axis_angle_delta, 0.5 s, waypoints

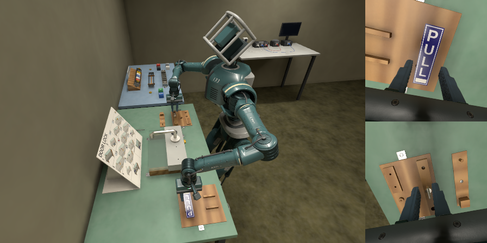R 339 -167 121, 1 2 -100, 100 0 1, 22. L 345 506 68, 0 -1 -100, 100 1 0, 47. Base. Camera 430 1019 887, -10 -80 -59, -99 13 -1

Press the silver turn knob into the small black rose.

right position: -0.5 -4.0 -2.6; rotation: -0.72 -0.07 0.69 0.8
